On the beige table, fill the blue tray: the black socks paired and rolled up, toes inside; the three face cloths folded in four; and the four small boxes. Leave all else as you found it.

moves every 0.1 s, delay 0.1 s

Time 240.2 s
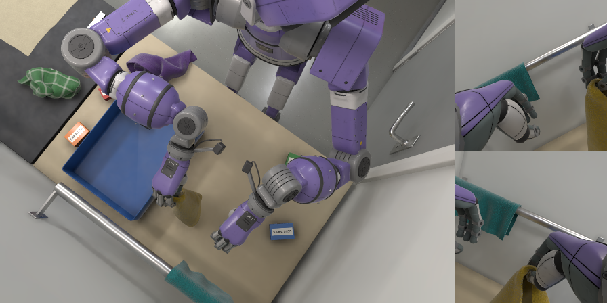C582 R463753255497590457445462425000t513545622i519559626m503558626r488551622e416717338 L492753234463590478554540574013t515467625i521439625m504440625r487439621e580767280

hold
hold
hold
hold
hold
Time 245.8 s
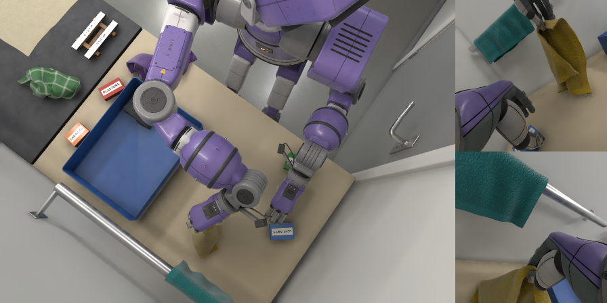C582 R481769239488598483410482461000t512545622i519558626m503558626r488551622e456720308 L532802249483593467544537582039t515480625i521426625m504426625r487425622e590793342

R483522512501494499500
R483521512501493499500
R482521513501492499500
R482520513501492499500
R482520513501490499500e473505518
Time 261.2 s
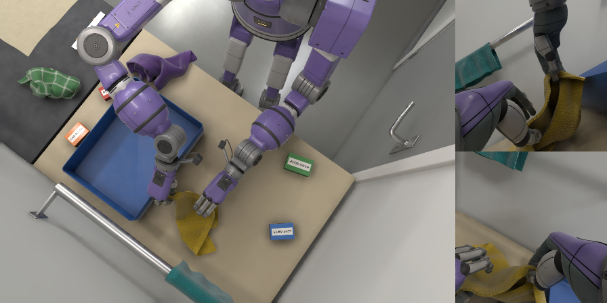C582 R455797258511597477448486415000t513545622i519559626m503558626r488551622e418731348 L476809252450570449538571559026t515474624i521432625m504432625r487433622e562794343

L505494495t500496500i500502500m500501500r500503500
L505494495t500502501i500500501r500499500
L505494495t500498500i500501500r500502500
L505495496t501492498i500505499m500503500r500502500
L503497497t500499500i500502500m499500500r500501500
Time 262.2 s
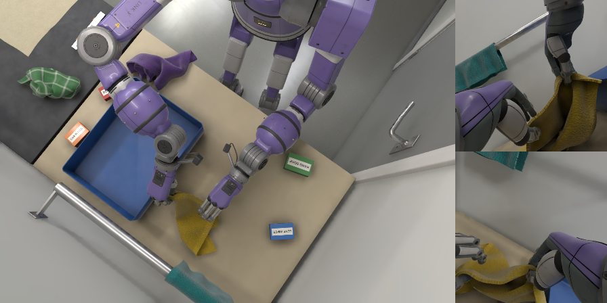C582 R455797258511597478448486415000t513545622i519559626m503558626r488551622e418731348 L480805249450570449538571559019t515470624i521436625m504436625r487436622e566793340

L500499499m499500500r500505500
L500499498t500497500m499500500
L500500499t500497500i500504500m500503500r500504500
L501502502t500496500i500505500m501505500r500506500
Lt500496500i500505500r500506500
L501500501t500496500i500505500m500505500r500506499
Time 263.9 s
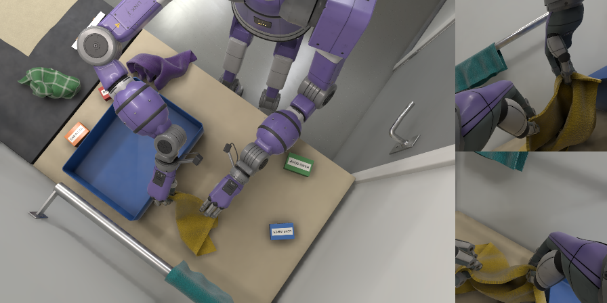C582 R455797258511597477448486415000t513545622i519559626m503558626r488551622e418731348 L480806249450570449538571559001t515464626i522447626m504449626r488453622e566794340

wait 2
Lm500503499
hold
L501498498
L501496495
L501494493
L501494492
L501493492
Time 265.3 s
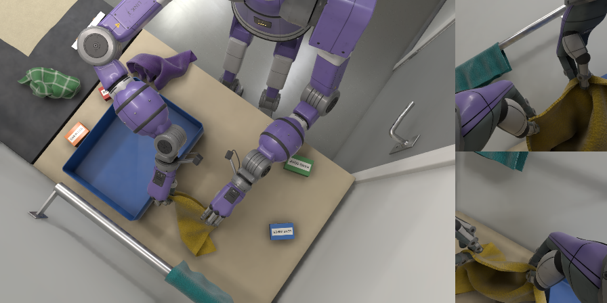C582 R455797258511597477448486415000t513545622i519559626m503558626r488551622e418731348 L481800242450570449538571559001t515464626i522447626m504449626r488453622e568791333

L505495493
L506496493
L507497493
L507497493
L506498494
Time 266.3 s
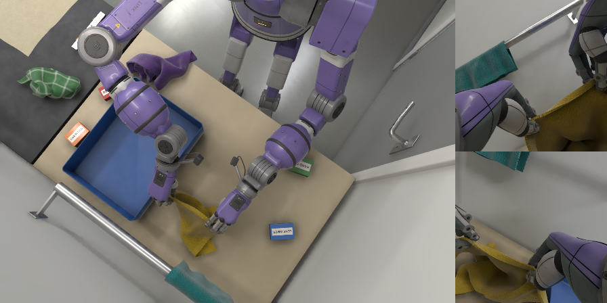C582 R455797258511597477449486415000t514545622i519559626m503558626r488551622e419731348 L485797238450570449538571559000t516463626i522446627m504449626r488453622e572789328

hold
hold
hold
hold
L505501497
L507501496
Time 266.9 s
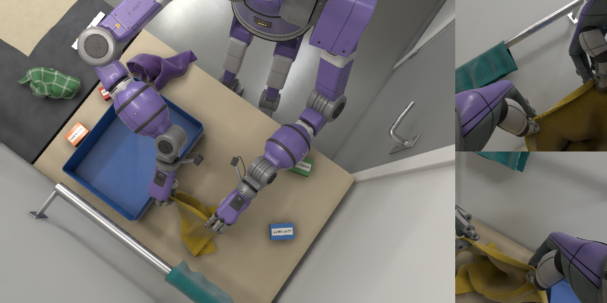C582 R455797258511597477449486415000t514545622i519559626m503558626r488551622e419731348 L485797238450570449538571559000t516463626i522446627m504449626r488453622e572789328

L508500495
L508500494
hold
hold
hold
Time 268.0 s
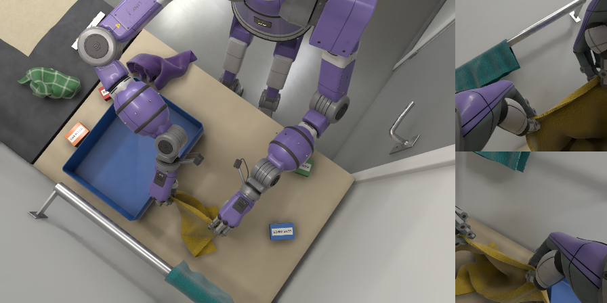C582 R455797258511597477449486415000t515545622i519558626m504557625r488551622e419731348 L487797236450570449538571559000t518460625i523447626m504452624r488453622e574788327

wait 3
Rt503516493i501484494m501493497
Rt502510496i501487496m501494498
Rt501506498i501490497m501496498
Rt501504499i500491497
Rt500502500i500493498m500497499r500499500
Rt500501500m500498499
Rt499500500i500495498 L502500499
L504500497
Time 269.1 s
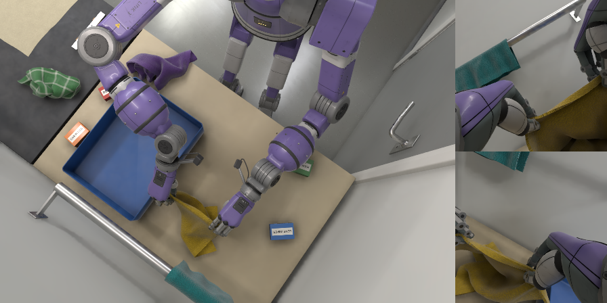C582 R455797258511597477449486415000t517542623i521557626m504556625r488550622e418731348 L488797236450570449538571559000t518460625i522447626m504452624r488453622e574788327

Ri500496499 L506500496
Rt498501500 L507500495
L508500494
L508500494
L507500495
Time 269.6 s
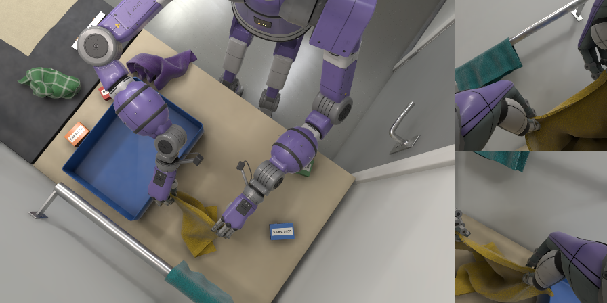C582 R455797258511597477449486415002t517539624i521556626m504555625r488550622e418731348 L490797234450570449538571559000t518460625i522447626m504452624r488453622e576787325

L505500497
hold
hold
hold
Rt499502499
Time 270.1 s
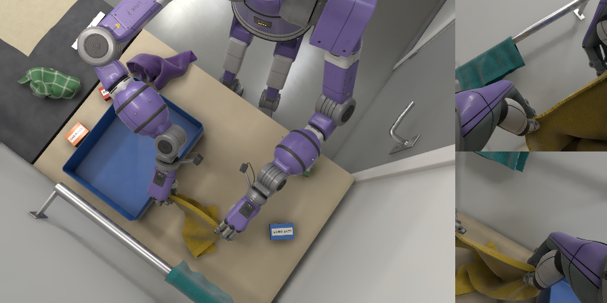C582 R455797258511597477449486415001t516539624i521556626m504555625r488550622e418731348 L492797233450570449538571559000t518460625i522447626m504452624r488453622e578786324

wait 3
L503500498
L504500496
L505501496
L506501496
hold
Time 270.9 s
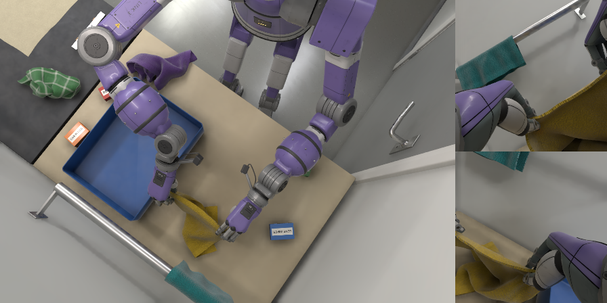C582 R455797258511597477448486415001t516539624i521555626m504555625r488550622e418731348 L493797232450570449538571559000t518460625i522447626m504452624r488453622e579785324

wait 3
Rt500505499i500497499
Rt501514495i499491497m500497499
Rt502524490i499486494m500494498
Rt503529486i498482492m500492497
Rm500493497r500499500
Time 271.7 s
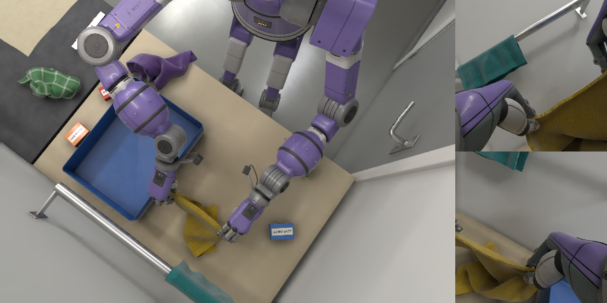C582 R455797258511597477448486415000t516541624i521555626m504553624r488550622e418731348 L494797231450570449538571559000t518460625i522447626m504452624r488453622e579785323

Rt503529486i499481492
hold
hold
R501493499498501503500t501527486m501493497r500499500 L501492498502500497500
R504486498497503507500i491484493 L502484496503499494500
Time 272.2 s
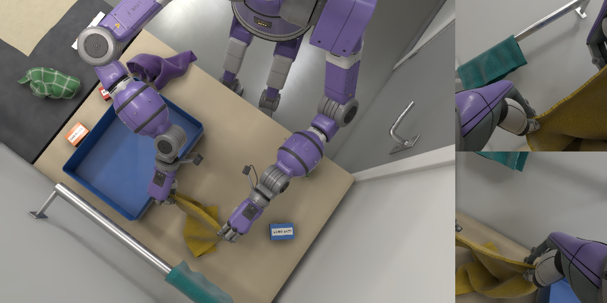C582 R455797258511597477448486415000t519543624i529553625m504552624r488549622e418731348 L494797231450570449538571559000t518460625i522447626m504452624r488453622e579785323

R506479497495504510500 L502477495505499493500e507485480
R507476496494505513500 L502475495506499491500
R507473496494506513500i497481491 L503471493506499490500
R507472496494506513500i498480491e514488484 L503470493507499491500
R507472496495505512500e513486486 L503470495506499492500
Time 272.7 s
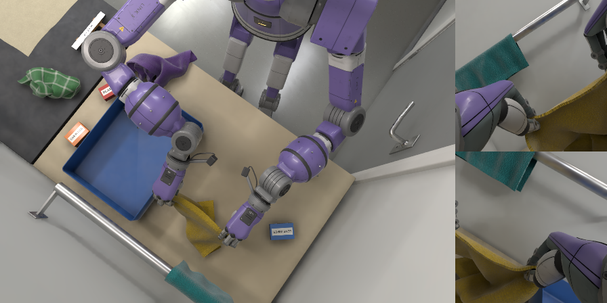C582 R457785256491594468446468422000t516544623i520556626m504551624r488548622e423728343 L495786229461580455546559566000t518460625i522447626m504452624r488453622e582777313

R506471497496504510500e511487489 L504470496505499493500
R505471498498503506500e508486493 L504469496504499494500
R504471498499502504500e505485495 L503468497504500495500
R503470498500501502500e503483497 L504467497503500496500
R503470499 L504468498502500497500
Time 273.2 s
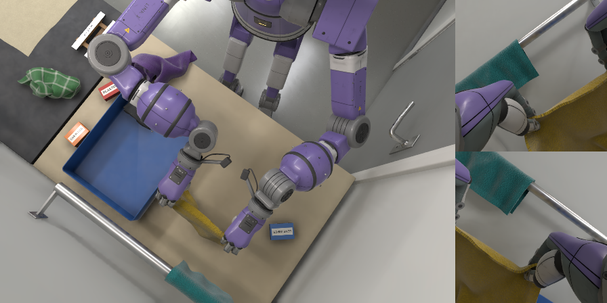C582 R460769254474589463447455428000t517544623i518556626m504550624r488548622e428721337 L497770227471588462552547571000t518460625i522447626m504452624r488453622e581766303

R503468499502500499500 L504467498502500498500
R503470500 L504469498502500498500
R502476500502500499500 L504475498
R502484500 L503483499
R500492500 L502492499
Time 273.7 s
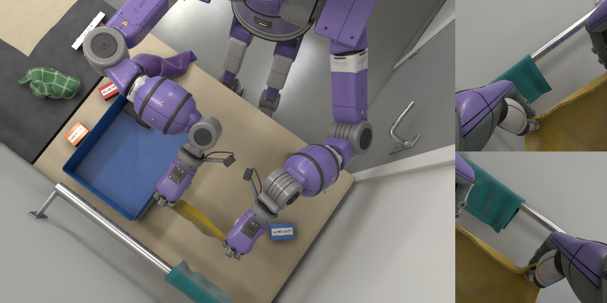C582 R461754254475590465447457427000t517544623i518556626m504550624r488548622e429713337 L499754227475590466554543573000t518460625i522447626m504452624r488453622e579758296

hold
L501499499
hold
hold
hold
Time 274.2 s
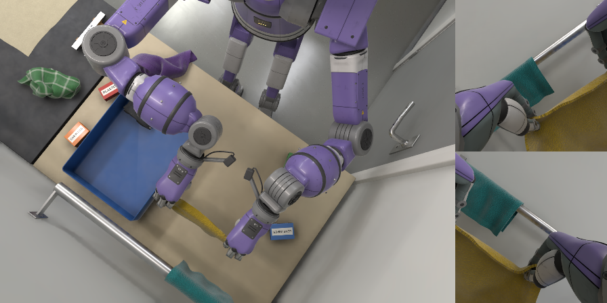C582 R462752254475591466447458427000t517544623i518556626m504550624r488548622e429712337 L499752227475590466554543573000t518460625i522447626m504452624r488453622e579757296

hold
hold
hold
hold
hold
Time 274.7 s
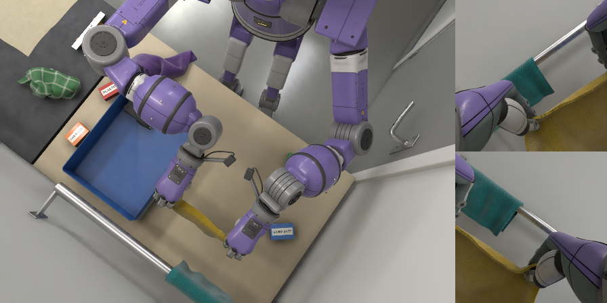C582 R462752254475591466447458427000t517544623i518556626m504550624r488548622e429712337 L499752227475590466554543573000t518460625i522447626m504452624r488453622e579757296

hold
hold
hold
hold
hold
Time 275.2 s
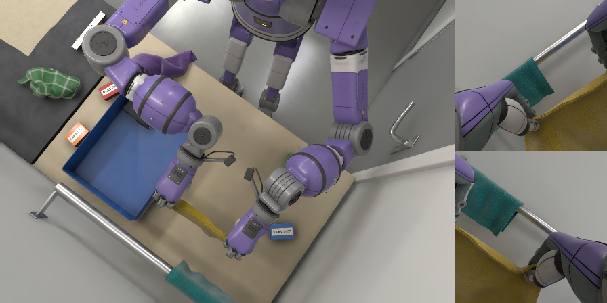C582 R462752254475591466447458427000t517544623i518556626m504550624r488548622e429712337 L499752227475590466554543573000t518460625i522447626m504452624r488453622e579757296

hold
hold
hold
hold
hold
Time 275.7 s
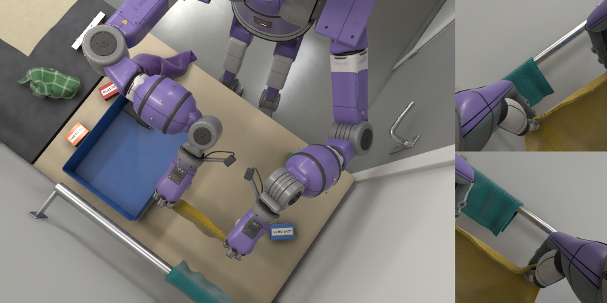C582 R462752254475591466447458427000t517544623i518556626m504550624r488548622e429712337 L499752227475590466554543573000t518460625i522447626m504452624r488453622e579757296

hold
hold
hold
hold
hold
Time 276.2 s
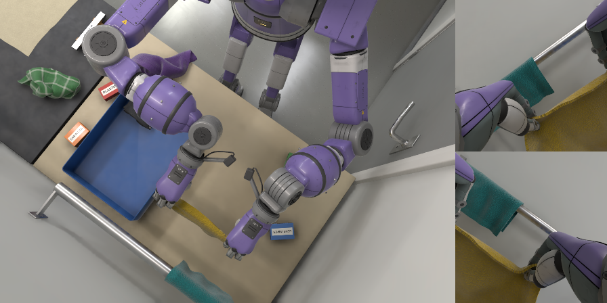C582 R462752254475591466447458427000t517544623i518556626m504550624r488548622e429712337 L499752227475590466554543573000t518460625i522447626m504452624r488453622e579757296

hold
hold
hold
hold
hold
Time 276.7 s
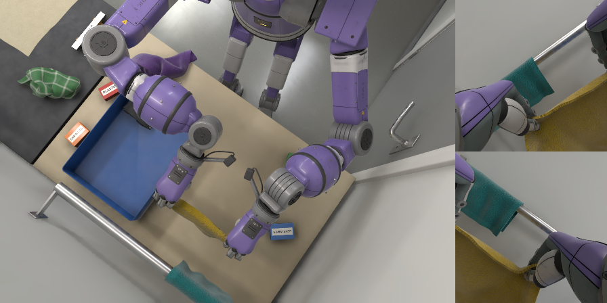C582 R462752254475591466447458427000t517544623i518556626m504550624r488548622e429712337 L499752227475590466554543573000t518460625i522447626m504452624r488453622e579757296

hold
hold
hold
hold
hold
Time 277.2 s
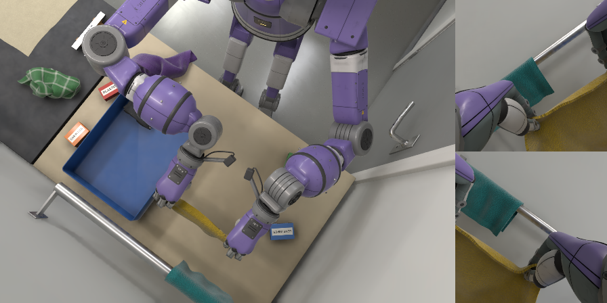C582 R462752254475591466447458427000t517544623i518556626m504550624r488548622e429712337 L499752227475590466554543573000t518460625i522447626m504452624r488453622e579757296

Le493505502
Le484513505
Re500497500 Le478517508
Le475517509
Le474515509
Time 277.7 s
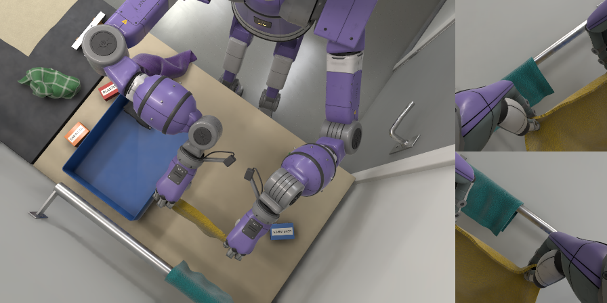C582 R462752254475590466447457427000t517544623i518556626m504550624r488548622e429712337 L499752227474590466554543573000t518460625i522447626m504452624r488453622e574761298

L501501499500499499500
hold
hold
R500501500 L501500500500500500500
hold
hold
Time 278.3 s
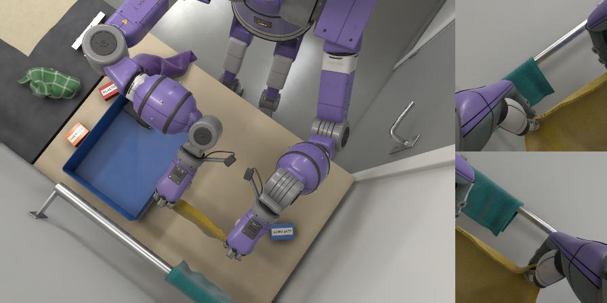C582 R462752254475591466447457427000t517544623i518556626m504550624r488548622e429711337 L499752227475591466554542573000t518460625i522447626m504452624r488453622e567765300

hold
R503502506502500499500 L505501505501500499500
R508503512503500498500 L510503511503500498500
R513504516504500497500 L515503516504500497500
R516505520505500496500 L518504519505500496500
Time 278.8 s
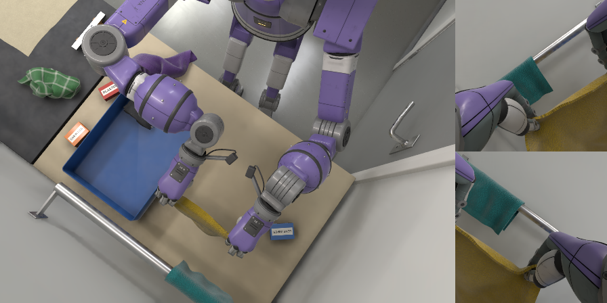C582 R464752256476591467446460426000t517544623i518556626m504550624r488548622e429711337 L501753229476592468554540574000t518460625i522447626m504452624r488453622e568766301

R517505522506500496500e501498499 L518504520506499496500e509504504
R517506523506500495500e502498499 L518504521506499496500
R518505522506500495500 L518504522506500495500
R518505522507500496500 L519504521506500495500
R518505523507500496500 L520505521506500496500
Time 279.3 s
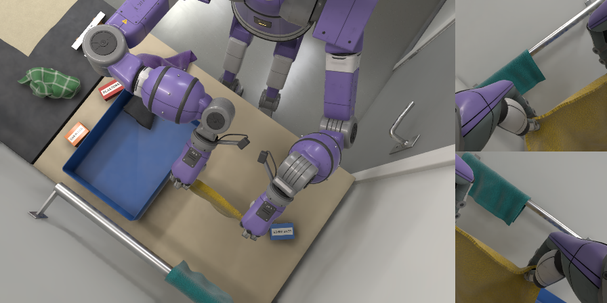C582 R472754266482595475444469423000t517544623i518556626m504550624r488548622e430711336 L509754239482595476556530577000t518460625i522447626m504452624r488453622e574768303

R517507522506500496500 L518506521505500496500
R514512518504500497500 L515511517504500497500
R510519513503500498500e504508497 L511518513503500498500
R503525504501500500500e502510498 L504524504500500499500
R497527496499500501500e501512499 L498526495498500501500
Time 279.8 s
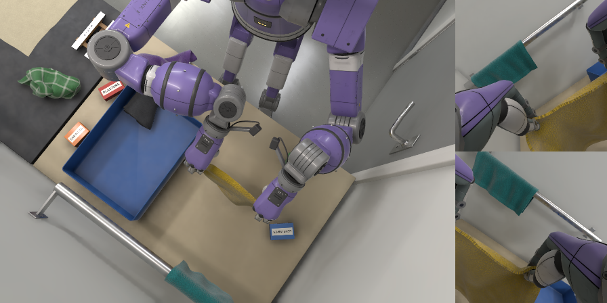C582 R481760277488598484442480421000t517544623i518556626m504550624r488548622e431714335 L518760251488598484558520579000t518460625i522447626m504452624r488453622e581771307

R492527490498500502500e499513500 L493526488497500502500
R489523486497500502500 L490522484496500503500
R488522484496500503500 L488521483496500503500
R487521483496500503500 L488520482496500503500
R487521483496500503500 L488520483495500503500
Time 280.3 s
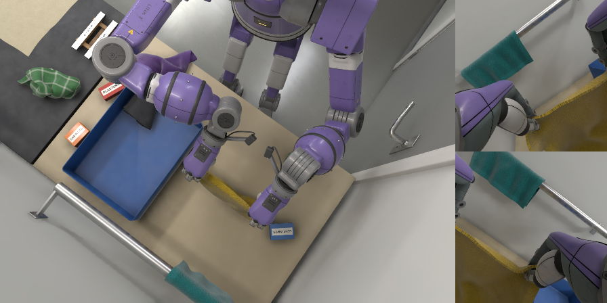C582 R477772272484596479443473422000t517544623i518556626m504550624r488548622e432721334 L514772245484597479557526578000t518460625i522447626m504452624r488453622e581777313

R486522483496500503500 L488521483495499503500
R487523484495500503500e501510500 L488522483495499504500
R488522485495500503500 L488521483494500504500
R488523484495500504500 L489522483494500504500
R487523485495500504500 L489522484494500504500
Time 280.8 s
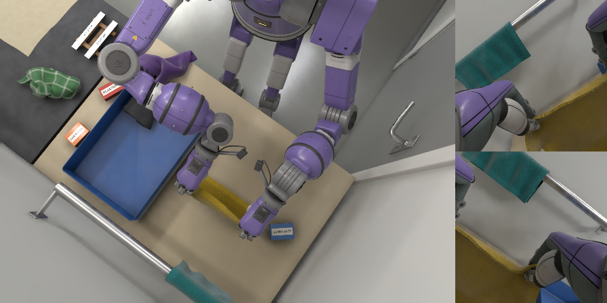C582 R471782263479594472445465425000t517544623i518556626m504550624r488548622e433726334 L508782236479594472555535576000t518460625i522447626m504452624r488453622e577780316

R488524486495500503500 L490523485494500504500
R490524487495500503500 L491523487494500503500
R495526494496500503500e507515498 L496525493495500503500
R500529502497499503500e508516499 L501527501496500503500
R505528508497500502500e508518500 L506527507
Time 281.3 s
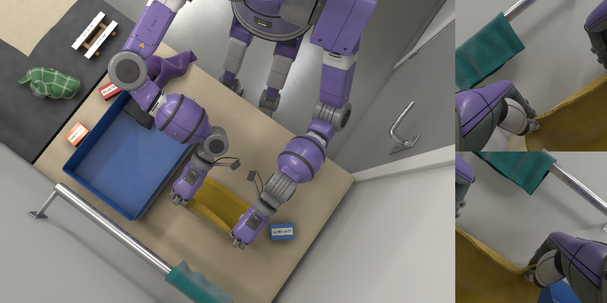C582 R465795255473589463447454429000t517544623i518556626m504550624r488548622e436734333 L503795228473589463553546571000t518459625i522447626m504452624r488453622e574783319

R507526511498500501500e508517501 L508524510498499502500
R506522511499500501500e506514501 L508520509
R504514507 L505512506
R501508504 L503507503499500500500
R500504502
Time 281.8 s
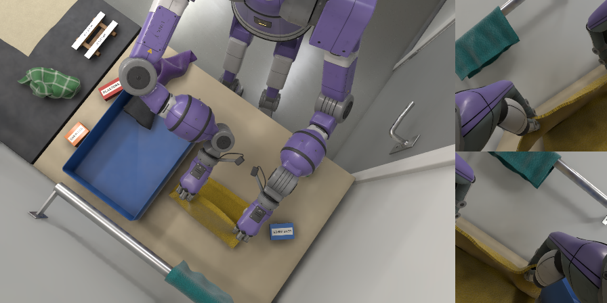C582 R468806259470586459449450430000t517544623i518556626m504550624r488548622e440742333 L505806232471587460551550570000t518459625i522447626m504452624r488453622e577787327

hold
R499502501
hold
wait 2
R499504503502500499500 L502502503501500499500
R500507505504500497500 L504504507503500497500
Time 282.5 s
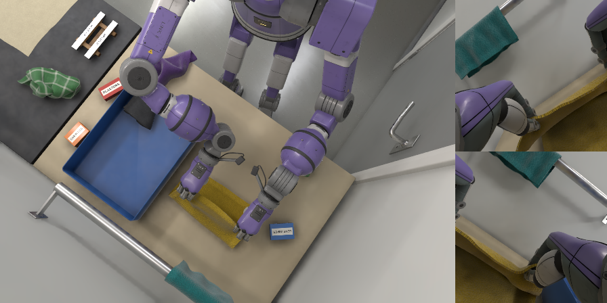C582 R468807260470586459449450430000t517544623i518556626m504550624r488548622e440742333 L506807233471587460551550570000t518459625i522447626m504452624r488453622e578787327

R500509508506500496500 L505506511505500496500
R500509509507500495500 L506508514506500496500
R501510509507500495500 L507509515507500495500
R502511509507500495500 L507509515507500495500
R501511510508500494500 L507510515508500494500
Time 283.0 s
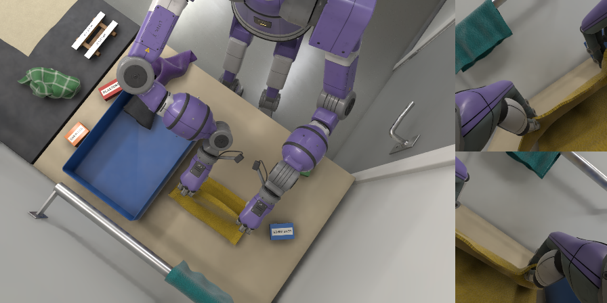C582 R469811263477592468446460426000t517544623i518556626m504550624r488548622e438743335 L508811239477592468554540574000t518460625i522447626m504452624r488453622e580788329

R501511509509500494500 L507510514508500494500
R501512508510500493500e496498502 L505510512509500493500
R500513507511500492500e496498502 L505511510510500492500
R499513506511500492500e496499502 L504512508511500492500
R500514505510500492500 L503512506511500493500
